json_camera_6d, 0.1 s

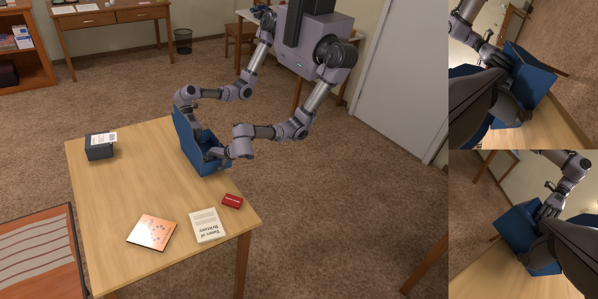R -153 -40 1488, -16 90 41, 65 41 -64, 3, tips 15 42 123, 22 61 125, 5 59 124, -12 57 121, -30 56 109. L -46 81 1342, -44 78 45, 41 62 -66, 26, tips 15 -28 124, 23 -70 125, 5 -67 125, -12 -66 122, -32 -67 110. Base. Camera 1702, 2 -77 -64
{"right": {"position": [-0.153, -0.040, 1.488], "rotation": [0.741, -0.168, 0.651, 0.653, 0.409, -0.638], "gripper": 0.003, "thumb": [0.015, 0.042, 0.123], "index": [0.022, 0.061, 0.125], "middle": [0.005, 0.059, 0.124], "ring": [-0.012, 0.057, 0.121], "little": [-0.030, 0.056, 0.109]}, "left": {"position": [-0.046, 0.081, 1.342], "rotation": [0.797, 0.105, 0.595, 0.414, 0.623, -0.664], "gripper": 0.026, "thumb": [0.015, -0.028, 0.124], "index": [0.023, -0.070, 0.125], "middle": [0.005, -0.067, 0.125], "ring": [-0.012, -0.066, 0.122], "little": [-0.032, -0.067, 0.110]}, "base": [0.000, 0.000, 0.000]}

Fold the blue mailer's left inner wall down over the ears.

{"right": {"position": [-0.153, -0.039, 1.489], "rotation": [0.740, -0.168, 0.651, 0.653, 0.408, -0.638], "gripper": 0.000, "thumb": [0.017, 0.067, 0.110], "index": [0.021, 0.043, 0.118], "middle": [0.005, 0.052, 0.121], "ring": [-0.012, 0.054, 0.120], "little": [-0.030, 0.054, 0.108]}, "left": {"position": [-0.046, 0.085, 1.339], "rotation": [0.827, 0.053, 0.560, 0.401, 0.643, -0.653], "gripper": 0.023, "thumb": [0.015, -0.032, 0.124], "index": [0.022, -0.069, 0.126], "middle": [0.005, -0.067, 0.125], "ring": [-0.012, -0.061, 0.122], "little": [-0.031, -0.062, 0.110]}, "base": [0.000, 0.000, 0.000]}
